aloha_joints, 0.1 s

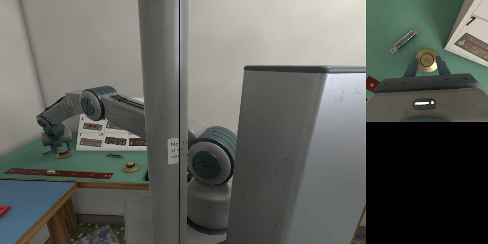R joints -44 71 -3 42 -20 44 48, 689 499 37, 50 7 -86, 14 -99 0, 48. Torso joints 491. Base. Camera -277 202 445, 90 -32 -30, -34 -94 1
[-0.772, 1.235, -0.061, 0.732, -0.353, 0.771, 0.830, 0.43, 0.491, 0.000, 0.000, 0.000]

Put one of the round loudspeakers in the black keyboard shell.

[-0.777, 1.241, -0.071, 0.744, -0.359, 0.748, 0.844, 0.43, 0.491, 0.000, 0.000, 0.000]
